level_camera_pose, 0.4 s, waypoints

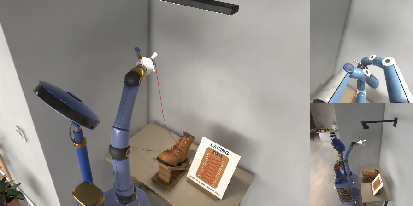R -3 562 1201, 32 4 95, 94 13 -32, 14, tips 0 26 97, 8 4 135, -9 4 133. Base. Camera 2174, 1 57 82, 100 -2 0
R499641550532504595594513468014t500500500i500500500m500500500 B500500500

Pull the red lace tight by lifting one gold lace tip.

R523638544555498584579467448000i497500498m504499498
